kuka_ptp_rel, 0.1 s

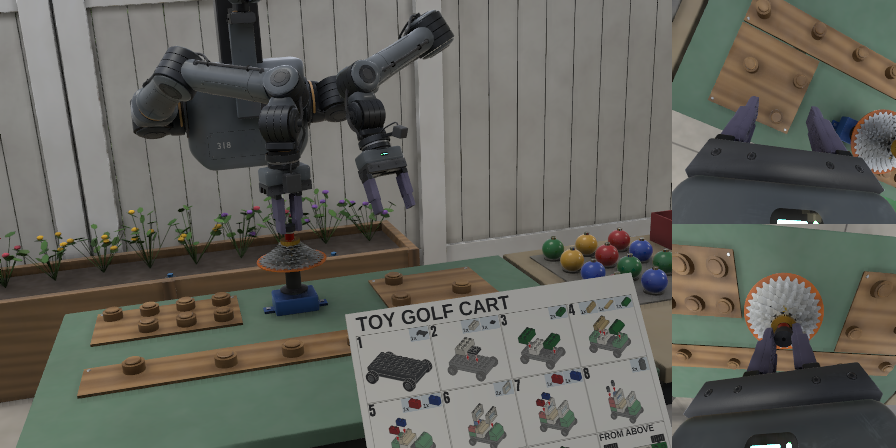R joints 114 -10 -123 53 -75 42 136, 588 15 174, 0 0 -100, -25 97 0, 25. L joints 128 38 -126 113 -66 -6 -5, 557 246 182, 47 12 -88, 26 -97 0, 68. Torso joints 341. Base. Camera 1991 -170 581, -94 19 -28, 21 97 -6

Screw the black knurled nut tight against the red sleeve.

R: PTP_REL {A1 -0.07, A2 -0.13, A3 -0.06, A4 -0.31, A5 -0.06, A6 0.10, A7 0.27}
R: GRIP(0.0)
